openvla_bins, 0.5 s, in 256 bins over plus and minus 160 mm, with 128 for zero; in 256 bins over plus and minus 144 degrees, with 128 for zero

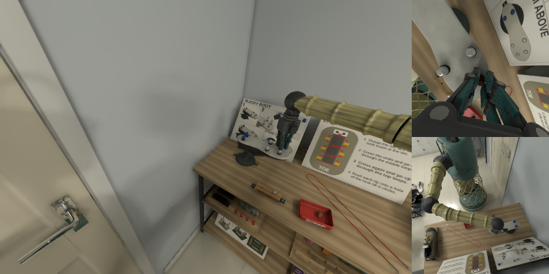R 389 38 823, 1 83 56, 99 -10 12, 13. Camera 671, 0 -83 -56

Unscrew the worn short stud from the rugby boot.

129 128 128 128 129 128 64
